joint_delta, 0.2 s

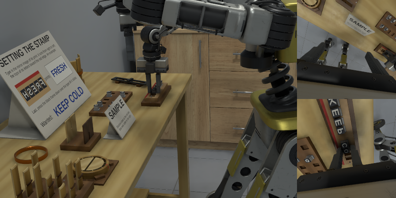R joints 28 85 -53 115 -106 70 -41, 321 -391 823, 0 0 -100, -96 29 0, 23. L joints 103 1 -87 83 -77 95 -98, 397 -74 1058, 0 0 -100, 0 -100 0, 110. Torso joints 414. Base. Camera 384 1370 1427, -2 -94 -34, -100 4 -6

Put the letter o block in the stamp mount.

R500499500499499499500510 B500500500
